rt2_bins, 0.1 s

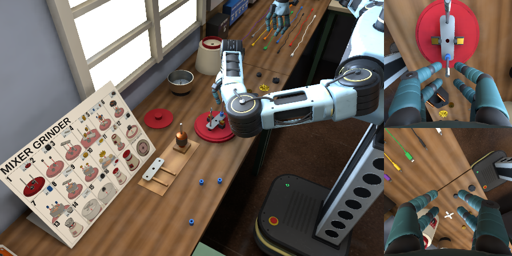R 430 -355 201, 0 0 -100, -83 56 0, 36, tips 19 -26 131, 19 26 131, -19 26 131, -19 -26 131. L 461 108 102, 1 0 -100, 98 -18 1, 22, tips 18 19 131, 19 -19 131, -19 -19 131, -19 19 131. Base. Camera 148 926 815, 35 -62 -70, -87 -49 0

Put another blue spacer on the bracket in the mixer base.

0 128 128 128 128 128 128 173 128 128 128 128 128 128 128 128 128 128 128 128 127 134 139 128 128 128 203 128 129 128 128 128 129 128 127 128 128 129 129 128 128 128
